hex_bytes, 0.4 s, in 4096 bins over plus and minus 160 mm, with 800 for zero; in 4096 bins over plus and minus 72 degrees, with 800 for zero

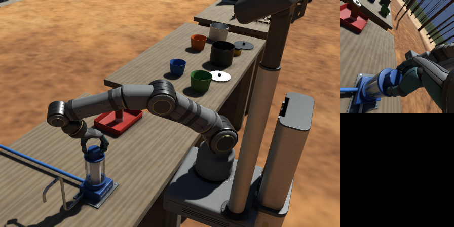R -209 809 978, 0 100 0, 87 0 49, 41, tips 10 12 104, 17 66 105, 3 65 105. Base. Camera 1003, 4 55 84, 100 -7 0

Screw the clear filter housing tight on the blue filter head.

7FD7FD80080080080046F8077A18008028728017FE870802800800800
